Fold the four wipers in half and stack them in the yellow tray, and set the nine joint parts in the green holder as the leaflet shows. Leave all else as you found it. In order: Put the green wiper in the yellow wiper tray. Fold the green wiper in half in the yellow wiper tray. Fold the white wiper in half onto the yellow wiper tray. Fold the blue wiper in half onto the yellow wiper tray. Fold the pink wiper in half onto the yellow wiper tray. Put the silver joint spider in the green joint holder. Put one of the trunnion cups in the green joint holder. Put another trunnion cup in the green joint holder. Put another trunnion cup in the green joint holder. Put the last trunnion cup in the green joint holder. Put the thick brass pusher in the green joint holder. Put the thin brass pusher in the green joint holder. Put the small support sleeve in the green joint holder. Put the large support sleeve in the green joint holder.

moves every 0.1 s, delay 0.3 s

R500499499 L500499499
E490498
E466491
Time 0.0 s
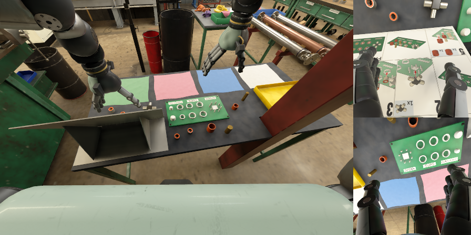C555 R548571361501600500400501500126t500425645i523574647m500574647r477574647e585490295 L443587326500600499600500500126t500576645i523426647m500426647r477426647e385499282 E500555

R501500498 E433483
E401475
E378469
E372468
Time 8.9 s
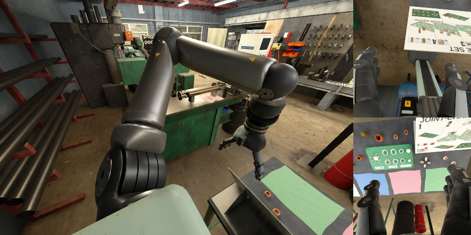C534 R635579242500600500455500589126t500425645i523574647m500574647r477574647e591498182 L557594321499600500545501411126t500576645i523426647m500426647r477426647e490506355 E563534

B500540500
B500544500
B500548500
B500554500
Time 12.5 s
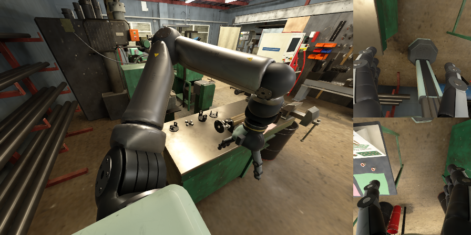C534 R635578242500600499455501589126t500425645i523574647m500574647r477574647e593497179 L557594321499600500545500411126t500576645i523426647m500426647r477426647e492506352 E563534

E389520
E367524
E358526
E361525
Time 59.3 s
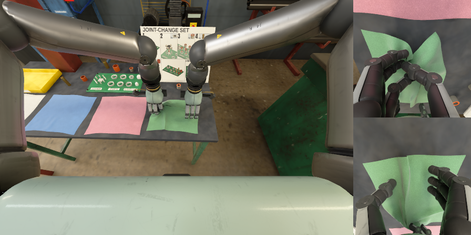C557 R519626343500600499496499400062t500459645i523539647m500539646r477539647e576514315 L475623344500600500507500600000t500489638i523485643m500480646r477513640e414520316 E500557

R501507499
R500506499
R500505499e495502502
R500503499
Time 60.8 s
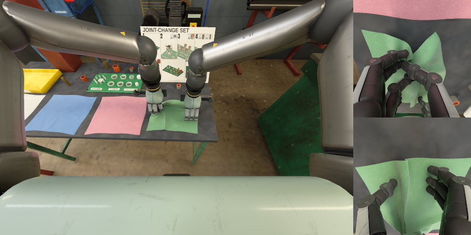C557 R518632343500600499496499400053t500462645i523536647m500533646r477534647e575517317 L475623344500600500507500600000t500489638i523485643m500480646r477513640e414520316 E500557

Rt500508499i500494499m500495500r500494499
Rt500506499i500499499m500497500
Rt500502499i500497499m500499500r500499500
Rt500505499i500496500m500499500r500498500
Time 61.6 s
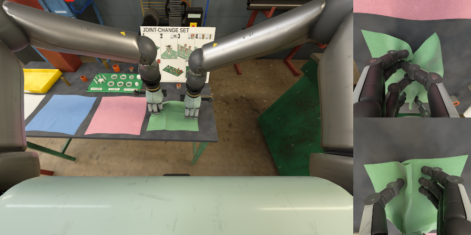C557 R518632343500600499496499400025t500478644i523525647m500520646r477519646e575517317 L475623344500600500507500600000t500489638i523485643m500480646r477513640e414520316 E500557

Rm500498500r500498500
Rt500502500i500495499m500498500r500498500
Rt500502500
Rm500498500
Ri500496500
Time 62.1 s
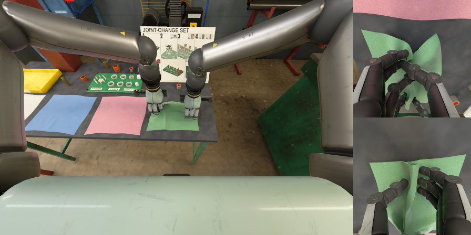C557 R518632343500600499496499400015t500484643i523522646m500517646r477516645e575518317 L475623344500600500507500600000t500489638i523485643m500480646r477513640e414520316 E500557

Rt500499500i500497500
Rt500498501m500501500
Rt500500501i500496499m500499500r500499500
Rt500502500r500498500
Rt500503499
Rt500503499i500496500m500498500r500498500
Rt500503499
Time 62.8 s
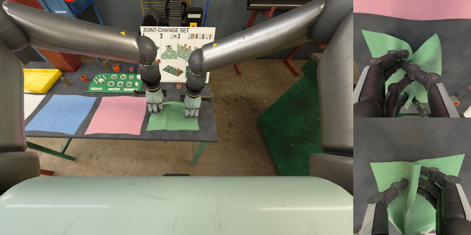C557 R519632343500600499496499400013t500484643i523519646m500515646r477514645e575518317 L475623344500600500507500600000t500489638i523485643m500480646r477513640e414520316 E500557

hold
R500500500t500502500i500497500m500498500r500498500
hold
Ri500496499
Rt500502500m500499500r500498500
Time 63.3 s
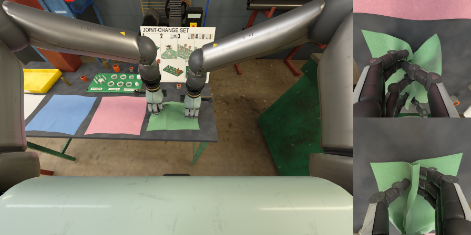C557 R519632343500600499496499400007t500488642i523517646m500513646r477512645e575518317 L475623344500600500507500600000t500489638i523485643m500480646r477513640e414520316 E500557

Rm500499500
Ri500496500m500499500
Rt500502500m500498500r500499500
Rr500499500
Ri500496499 L499501499
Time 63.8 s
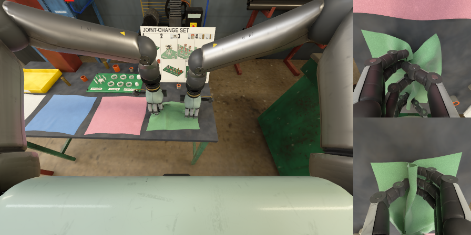C557 R518632343500600499496499400004t500489643i523515646m500511646r477510645e575518317 L475623344500600500507500600000t500489638i523485643m500480646r477513640e414520316 E500557

Rt500502499i500496499m500497499r500498500 L498504499
L496507499500499500500
Ri500496499 L495508500
L495509500500499500500
L495509499499499500500
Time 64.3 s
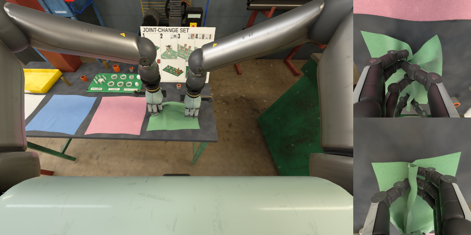C557 R518632343500600499496499400003t500490643i523514646m500511646r477508645e575518317 L474625344500600500506500600000t500489638i523485643m500480646r477513640e413521316 E500557

L495509499499499500500
Rt500502500 L496507500500499500500
L497505500
L498504499
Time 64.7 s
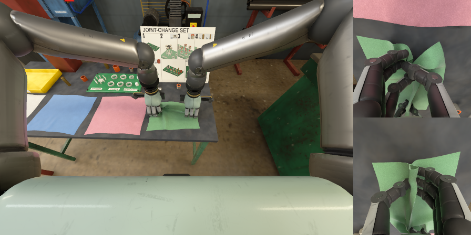C557 R518632343500600499496499400003t500491642i523514646m500511646r477507645e575518317 L472628344500600499505501600000t500489638i523485643m500480646r477513640e412523317 E500557

Ri500497500
Rr500499500 L498502500500499500500
hold
Rt500503499i500497499m500497499
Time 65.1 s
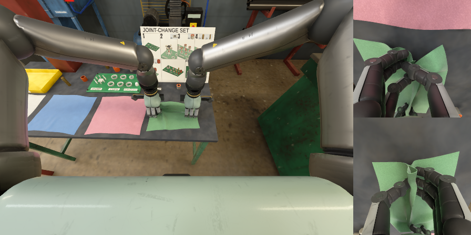C557 R518632343500600499496499400002t500491643i523513646m500511646r477507645e575518317 L471631344500600499504501600000t500489638i523485643m500480646r477512640e412525317 E500557

hold
Rt500502500m500497500 Lt500490492i500499500r500501500
Rt500489503i500509502m500509503r500512503 Lt500507502i500490503m500504499r500485506
Rt500465505i500531503m500527504r500534504 Lt500542510i500471504m500481502r500454510
Rt500457503i500541502m500545501r500550501 Lt500564508i500464503m500467501r500440507
Rt500453499i500539501m500543500r500546499 Lt500563506i500466501m500465501r500439501
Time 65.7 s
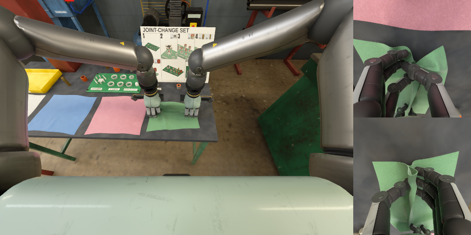C557 R518632343500600499496499400003t500490643i523513646m500511646r477509646e575518317 L471631344500600499504501600000t500489638i523483644m500480647r477510642e411525317 E500557

Rt500456494i500537495m500538497r500540495 Lt500554497i500472498m500467497r500449495
Rt500472495m500527494r500525495 Lt500552491i500487499m500486498r500460492
Rt500490498i500515496m500515496r500508498 Lt500532492i500497499m500496499r500473492
Rt500500501i500499500m500503499r500497501 Lt500510497m500502500r500483494
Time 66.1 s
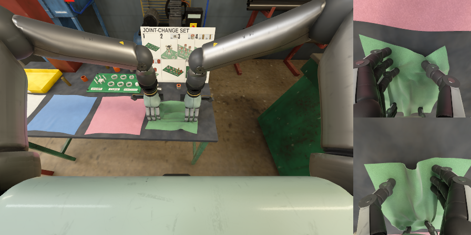C557 R518631343500600499496499400080t500451647i523550649m500548649r477552648e575517317 L471630345500600499503501600070t500537648i523448648m500450648r477459649e411525317 E500557

Rt500504501i500495502m500495502r500493502 Lt500493502r500492497
Rt500504501i500494502m500494502 Lt500488504i500502500r500499499
Rt500504500i500495501 Lr500504501
Rt500504502i500497501 Lt500496502r500507503
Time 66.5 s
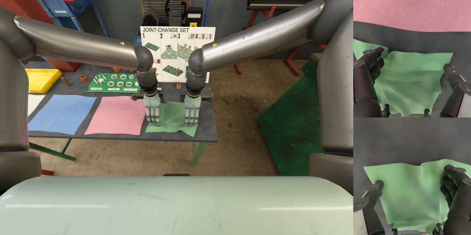C557 R518632343500600499496499400113t500435644i523565646m500565646r477564646e575518317 L470631344500600499503501600110t500569642i523441646m500441647r477426641e411525317 E500557

Rt500508502i500496501m500497501r500498501 Lt500495501i500503500m500502500r500512505
Rt500510502i500496501m500496501r500497501 Lt500492502i500504501m500504501r500513505
Li500504501r500511504
Rr500498500 Lt500493501
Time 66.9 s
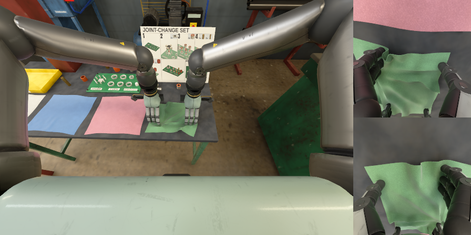C557 R518632343500600500496500400107t500437645i523561647m500561647r477561647e575518317 L470631344500600499503501600102t500561645i523442646m500442647r477432644e411525317 E500557

Rm500498500r500498500 Lm500502500r500504501
Lt500494500i500502500m500502500
Rt500503500m500499500 Lt500496500r500502500
Rt500502500 Lt500498500
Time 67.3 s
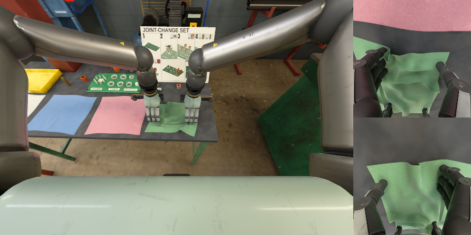C557 R518632343500600500496500400100t500441646i523559647m500558647r477558647e575517317 L471631344500600499503501600094t500556646i523445647m500445647r477442647e411525317 E500557

Rt500501500i500499500r500500499
Rm500501500 Lt500500499
hold
Rt500501500r500501500 Lt500501500
Lt500501500
R501500499498500500500t500500499 L500500500499500501500
R501500500495500500500 L500500500496500501500
R500499500492500500500 L500499501493500500500t500501500
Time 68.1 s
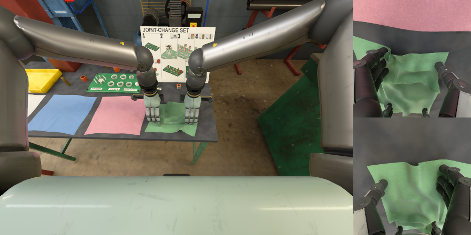C557 R518632343500600500496500400099t500441645i523559647m500558647r477558647e575517317 L471631344500600499503501600092t500555645i523446647m500446647r477444647e411525317 E500557

R500497500491500500500t500497500i500502499m500502499r500501499 L500498501491500500500
R500497501490500500500r500502500 L500498501490500500500
R500497501490500500500t500497501 L500498501490500501500
R500498501490500500500i500501500 L500498500490501501500
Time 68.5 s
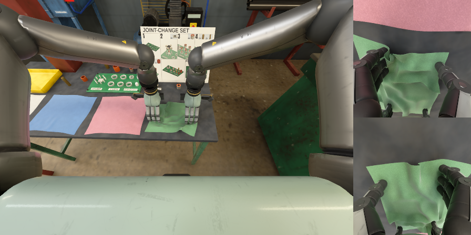C557 R518631343500600492496492400101t500440644i523558647m500558647r477559647e573518318 L471630345500600492503508600091t500555645i523447647m500446647r477444647e414525318 E500557

R501498501491499501500 L500499500490500500500
R501500502492499501500t500497500 L500500503492500500500m500500499
R501501504495500500500t500497500 L499501506
R502502506t500496500 L498502508
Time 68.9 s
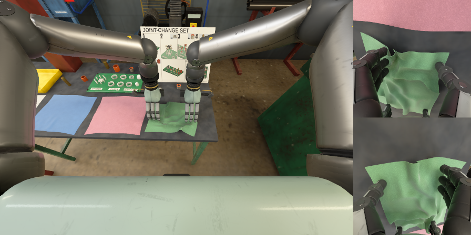C557 R518629344500598481496481402103t500439645i523560646m500560646r477561647e571519318 L471628346499598481504519598092t500556645i523447647m500446647r477444647e418526319 E500557

R503503507 L498502509
R503503508t500492499 L498502510
R504503508t500490498 L498502511
R504503508t500489498e496509503 L498502511
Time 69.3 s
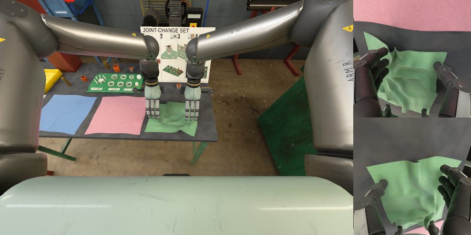C557 R519628346499597475497475403100t500442646i523560646m500560646r477561647e569520319 L470627348499597475504525597087t500551645i523447647m500446646r477444647e422526321 E500557

R503504508t500488497e497511504 L497502511e511501502
R503504508t500488497e496509504 L497502511e511500502
R503503508t500487497 L498502511t500509499i500497499m500498500r500500499
R503503508t500487497 L498503511t500512499i500495499m500496500r500498499
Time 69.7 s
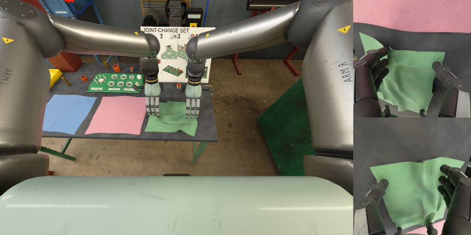C557 R520628349499597475497475403100t500442646i523560646m500560646r477561647e568521320 L470627352499597475504525597086t500549645i523447647m500446646r477444647e424527321 E500557

R503503507t500488497 L498502511t500515499
R504503507t500488497 L498502511t500517498i500497500r500498500
R504503508 L498503511t500517498
R503503507 L498503508t500517497
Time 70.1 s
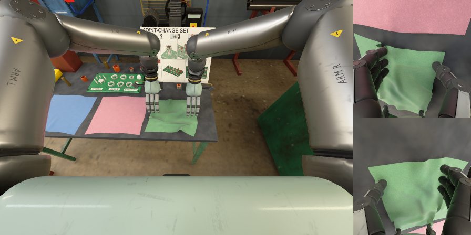C557 R521628352499597475497475403104t500439645i523560646m500560646r477561647e567523320 L469627358499597475504525597088t500550645i523444646m500444646r477443647e428527322 E500557

L498503504t500517497
Rt500493499 Lt500516497
Rt500494499 Lt500515497
Lt500514497
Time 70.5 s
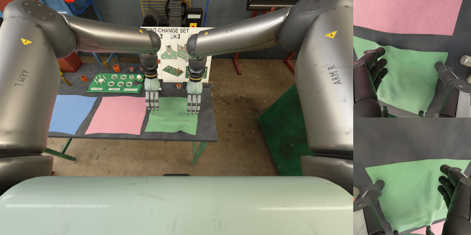C557 R522628355499597475497475403107t500435644i523560646m500560646r477561647e566523321 L468627361499597475504525597097t500557645i523442646m500443646r477442647e430527322 E500557

Rt500495499
hold
Rt500496499
R500502500499500500500t500503500i500496500m500496500r500497500 L500502500t500499500i500504500m500504500r500504500
R500499499500500500500t500508500i500493500m500493500r500493500 L500500499500500500500t500492500i500508500m500507500r500507500
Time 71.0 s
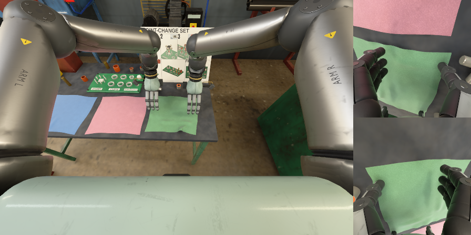C557 R522628355499597475497475403107t500435644i523560646m500560646r477561647e566523321 L468627361499597476504524597102t500562645i523442646m500443646r477442647e430527322 E500557

R499495496501501500500t500511501i500490500m500490500r500490500 L501497497501500500500t500488500i500511500m500510500r500510500
R498491493503501500500t500512501i500489500m500489500r500489500 L502493493502499500500t500488500i500511500m500511500r500511500
R499491491504501500500t500509500i500488500m500488500r500489500 L502491490504500500500t500491500i500511500m500512500r500512500
R498495490504501500500t500507500i500488500m500488500r500489500 L503494488504501500500t500493500i500505500m500505500r500511500
R497499490504501500500t500506500i500495500m500495500r500490500 L504498487504501500500t500494500i500505500m500505500r500505500
